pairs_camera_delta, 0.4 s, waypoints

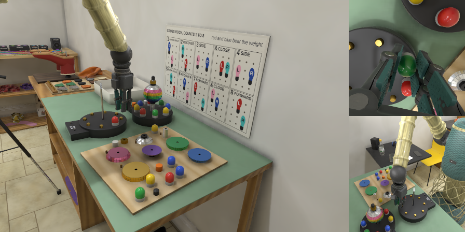R -228 -45 1053, -5 92 39, 81 27 -52, 24. Camera 1305, 5 -92 -39

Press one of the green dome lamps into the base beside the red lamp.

position x=-2 y=+0 z=+2 rotation rx=+0.3 ry=+0.0 rz=+0.1 grip=-24
